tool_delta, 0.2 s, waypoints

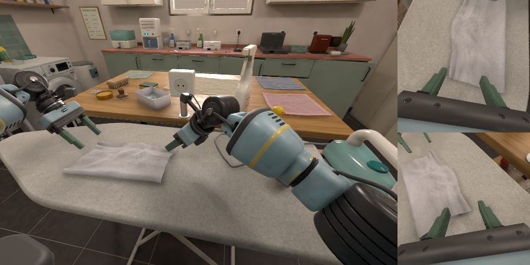R -75 324 415, -62 72 33, 48 1 88, 60. L -376 328 439, 56 82 -10, -17 -1 -99, 71. Camera 1322, 0 57 82, 100 0 0

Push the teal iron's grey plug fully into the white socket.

R495494463 L559502488499498489500
